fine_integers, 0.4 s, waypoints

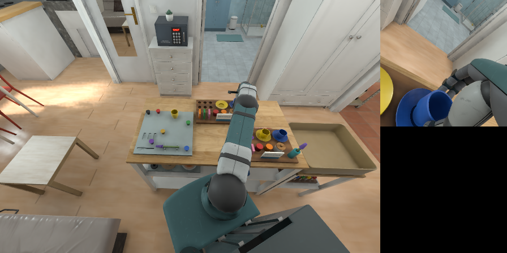R 631 -535 880, 0 -2 -100, 73 -68 1, 48, tips 15 14 124, 21 77 125, 4 77 125. Base. Head -24 53. Camera 8 143 1644, 55 -24 -80, -40 -91 0
63064,-53495,88026,28611,12520,-204,4771,1461,1424,12418,2143,7686,12521,390,7704,12485,0,0,0,-4159,9203

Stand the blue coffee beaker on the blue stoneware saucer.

63079,-53530,87016,28609,12498,-219,4486,1464,1462,12416,2138,7681,12519,388,7693,12478,4,0,0,-4159,9203
